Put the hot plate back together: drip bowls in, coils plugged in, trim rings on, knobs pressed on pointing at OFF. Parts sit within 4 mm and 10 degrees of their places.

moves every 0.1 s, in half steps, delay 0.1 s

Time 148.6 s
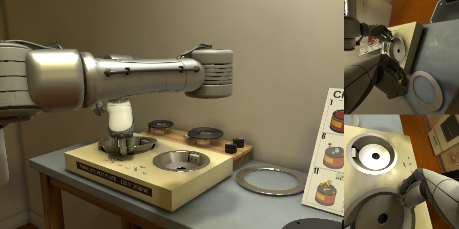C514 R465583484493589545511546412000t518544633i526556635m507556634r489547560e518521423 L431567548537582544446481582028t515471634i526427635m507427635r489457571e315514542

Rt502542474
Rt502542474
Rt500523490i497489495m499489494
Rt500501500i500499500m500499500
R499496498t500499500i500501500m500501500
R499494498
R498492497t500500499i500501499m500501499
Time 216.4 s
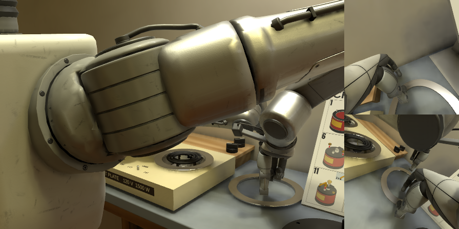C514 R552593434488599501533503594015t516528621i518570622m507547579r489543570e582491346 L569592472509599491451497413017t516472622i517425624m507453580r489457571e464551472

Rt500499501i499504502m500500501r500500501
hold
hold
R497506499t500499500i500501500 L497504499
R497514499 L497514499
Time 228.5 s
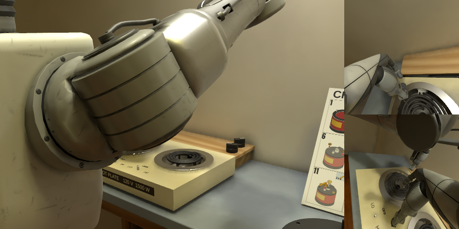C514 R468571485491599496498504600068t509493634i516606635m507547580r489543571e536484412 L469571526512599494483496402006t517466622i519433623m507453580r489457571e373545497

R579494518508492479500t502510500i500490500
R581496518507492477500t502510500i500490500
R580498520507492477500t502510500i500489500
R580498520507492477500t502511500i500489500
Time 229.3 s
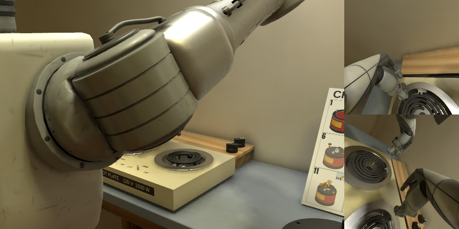C514 R503570494521598506486497599029t513518634i516579635m507547580r489543571e544482405 L470571526512599494483496402006t517466622i519433623m507453580r489457571e373545497

R579502518506492475500t501507500i500497500e505502497
R580502520504492476500t500503499i501493499e508508498
R580504520504492476500t501517495i503480494m500500497r500501498
R579506518504494476500t500501500i499500500m499500500r500500501
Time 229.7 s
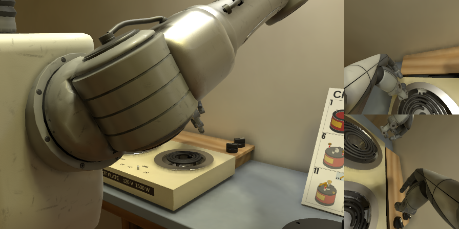C514 R520571499537592511479497598017t515527634i517572635m507547580r489543571e546482404 L469571526512599494483496402006t517466622i519433623m507453580r489457571e373545497

R579506518504494476500t500504500i500499500r500500501
R577506519504494476500t499494502i498512503
R573508516504494479500
R564510513503494482500
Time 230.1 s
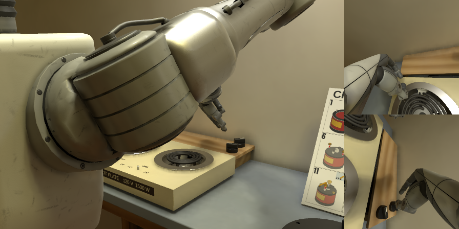C514 R540573505554583516473499596012t515531634i517569635m506547580r489543572e548485404 L470571526512599494483496402006t517466622i519433623m507453580r489457571e373545497

R546510510503496486500
R526508505502498492500
hold
R502500496501500497500
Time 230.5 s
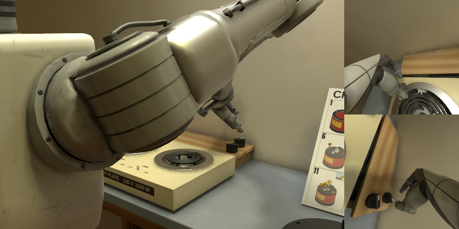C514 R549575507560578518471500596015t515529634i517572635m506547580r489543572e549487404 L470571526512599494483496402006t517466622i519433623m507453580r489457571e373545497

R500498496
hold
hold
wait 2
R498498497
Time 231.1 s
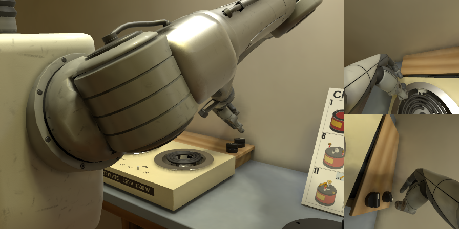C514 R549575507561577518471500596015t515529634i517572635m506547580r489543572e548487404 L470571526512599494483496402006t517466622i519433623m507453580r489457571e373545497

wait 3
R502508496
R505516497
R508524498
R508526498
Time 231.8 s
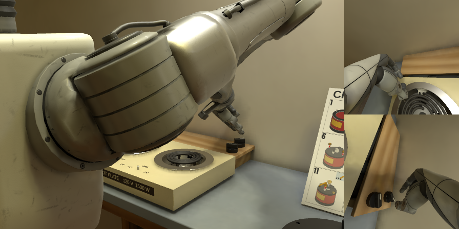C514 R550577507560578518471500596015t515529634i517572635m506547580r489543572e549489405 L469571526512599494483496402006t517466622i519433623m507453580r489457571e373545497

R506526499
R503522498t500501500i500499500
R503516498t501504500i500496500
R502508496
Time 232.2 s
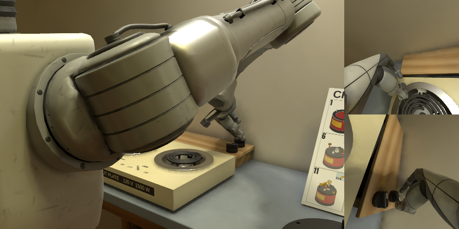C514 R551582507560578518471500596015t515529634i517572635m506547580r489543572e549492406 L470571526512599494483496402006t517466622i519433623m507453580r489457571e373545497

R501502497t501504500i500496500
Rt500503500i500496500
Ri500496500
R500500496t500503500i500495500
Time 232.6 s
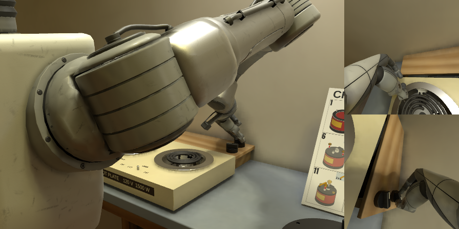C514 R551584508561577518471500596008t516533634i517568635m506547580r489543572e549493406 L470571526512599494483496402006t517466622i519433623m507453580r489457571e373545497

Rt500503500i500495500
Rt500503500i500495500
R500496496t501503500i501495500
R500492496t500506498i501493497r500500499
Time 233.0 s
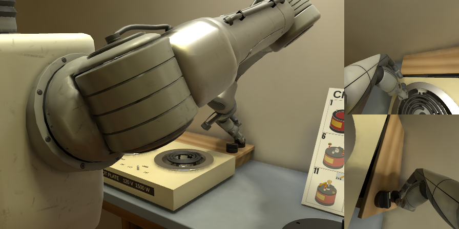C514 R551584508561577518471500596003t516536634i517562636m506547580r489543572e549493406 L469571526512599494483496402006t517466622i519433623m507453580r489457571e373545497

R501484497t502521492i504480491m501500497r500500497
R501472497t504534484i506468482
R501464497t505537482i507466481m500500496r500500497
R500464496t505536482m500500497r500500497
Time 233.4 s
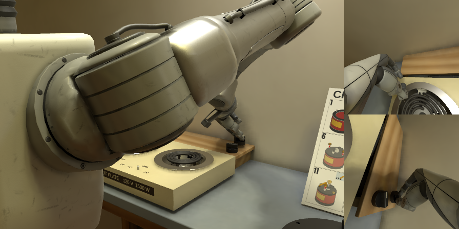C514 R551580508561577518471500596000t517538633i519560635m507547578r489544569e549490405 L470571526512599494483496402006t517466622i519433623m507453580r489457571e373545497

R500470496t504535483m500500497r500500497
R501482497t504535483m500500497r500500497
R499492498t504535483m500500497r500501497
Rt504535483m500500497r500501497
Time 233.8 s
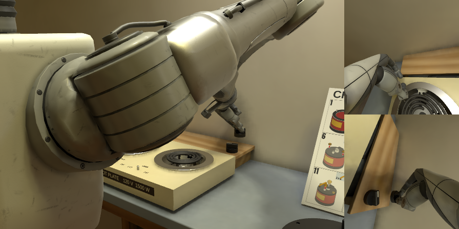C514 R551575508561577518471500596000t517538633i518560635m507548574r489544565e549488404 L469571526512599494483496402006t517466622i519433623m507453580r489457571e373545497

Rt504535483m500500497r500501497
R500496496t504535483m500500497r500501497
R496484493t504535483m500500497
R486470485501498502500t504535483m500501497r500501499
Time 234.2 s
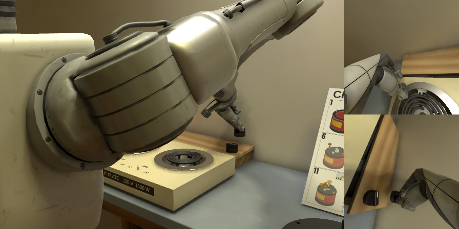C514 R551575508561577518471500596000t517538633i518560635m507548571r489545562e549488404 L470571526512599494483496402006t517466622i519433623m507453580r489457571e373545497

R459460467501490502500t504535483r500501499
R433456447500484500500t504535483
R409464431502478499500t504535483
R397474422503476501500t504535483
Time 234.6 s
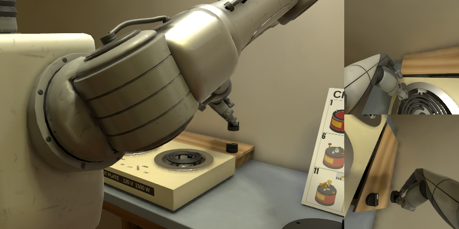C514 R541566500559577524463499593000t517538633i518560635m507549568r489546560e550477398 L470571526512599494483496402006t517466622i519433623m507453580r489457571e373545497

R394486417501474502500t504535483
R392496418501474502500t504535483
R392502418501474502500t504535483
R392504418500474500500t504535483
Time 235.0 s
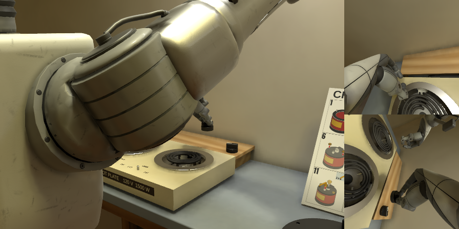C514 R520564486553577535448497585000t517538633i518560635m507549568r489546560e552473393 L469571526512599494483496402006t517466622i519433623m507453580r489457571e373545497

R392508418500474500500t504535483
R392514418501474502500t504535483
R394522422501474502500t504535483
R398528424501474502500t504535483
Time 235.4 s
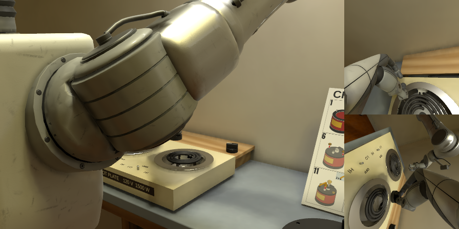C514 R497566470545577545432496574000t517538633i518560635m507549568r489546560e551474394 L469571526512599494483496402006t517466622i519433623m507453580r489457571e373545497

R413532434501478502500t504535483
R432534445501484502500t504535483
R455532464501490502500t504535483
R477524481500494500500t504535483
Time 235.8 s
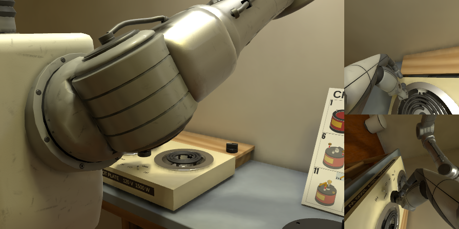C514 R478573457537577553422495562000t517538633i518560635m507549568r489546560e547481402 L469571526512599494483496402006t517466622i519433623m507453580r489457571e373545497

R493514492t504535483
Rt504535483
Rt504535483
Rt504535483
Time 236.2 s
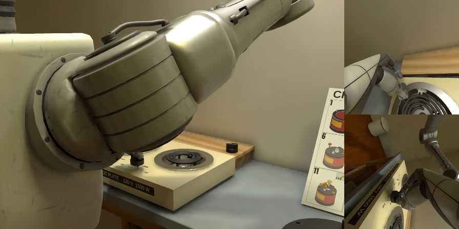C514 R475576455536577554420495560000t517538633i518560635m507549568r489546560e546485405 L470571526512599494483496402006t517466622i519433623m507453580r489457571e373545497

Rt504535483
Rt504535483
Rt504535483
R502498499t504535482
Rt504535482
Rt504535483
Rt504535483
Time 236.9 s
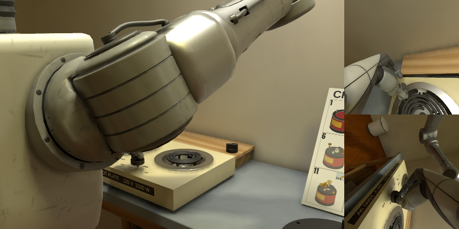C514 R475576455536577553420495560000t517539633i517560635m507549568r489546560e546485405 L469571526512599494483496402006t517466622i519433623m507453580r489457571e373545497

Rt504535483
R500500496t504535483
R500504496501500502500t504535483
R500506496t504535483
R501508497t504535483
R501510497t504535483
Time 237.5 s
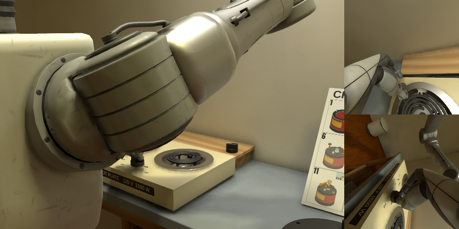C514 R475578455535577554420494560000t517539633i517560635m507549568r489546560e547487405 L470571526512599494483496402006t517466622i519433623m507453580r489457571e373545497

R500510496t504535483
R500510496t504535483
R501510497t504535483
R501508497t504535483
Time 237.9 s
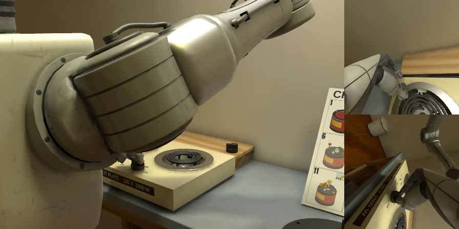C514 R475580455535577554420494560000t517539633i517560635m507549568r489546560e547489406 L469571526512599494483496402006t517466622i519433623m507453580r489457571e373545497

Rt504535483
Rt504535483
Rt504535483
Rt504535483
R500504496t504535483
R500508496t504535483
R501514497t504535483
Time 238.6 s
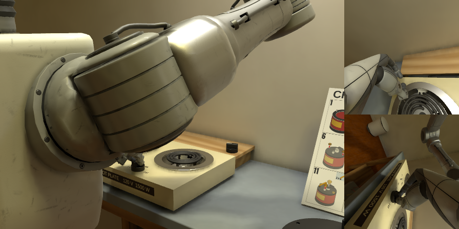C514 R475581455535576554420494560000t517539633i517560635m507549568r489546560e547490406 L469571526512599494483496402006t517466622i519433623m507453580r489457571e373545497

R501520497t504535483
R499526498t504535483i507466480
R498530497t504535483
R500532496t504535483
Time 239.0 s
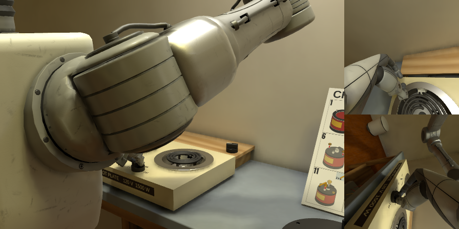C514 R475581455536576555420494560000t517538633i518560635m507549568r489546560e547491407 L470570526512599494483496402006t517466622i519433623m507453580r489457571e373545497

R501532497498498504500t504535483
R501526497t504535483e501518502
R501518497t504535483e504512500
R501510497t504535483
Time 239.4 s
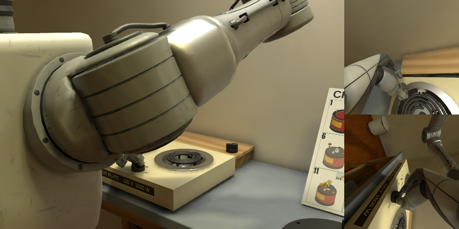C514 R475581455536575555420495560000t517538633i518560635m507549568r489546560e546490407 L470571526512599494483496402006t517466622i519433623m507453580r489457571e373545497

R500502496t504535483
R500496496t504535483
R500494496t504535483
R500492496t504535483
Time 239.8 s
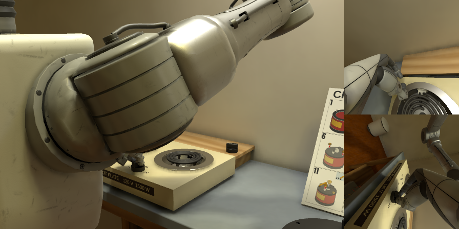C514 R475581455535577554420494560000t517538633i518560635m507549568r489546560e547489406 L469571527512599494483496402006t517466622i519433623m507453580r489457571e373545497

Rt504535483
R498494497t504535483
Rt504535483
Rt504535483
Rt502519493i503481492
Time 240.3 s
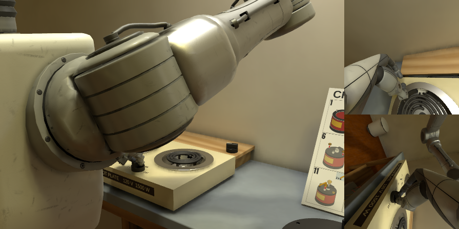C514 R475581455534577554420494560000t517538633i518560635m507549568r489546560e547489406 L470571526512599494483496402006t517466622i519433623m507453580r489457571e373545497

R500498496t500499500i500499500
Ri500501500
hold
R501500497t500500499i500500499
Ri500500499
Rt499496500i499505500m500500501r500500501
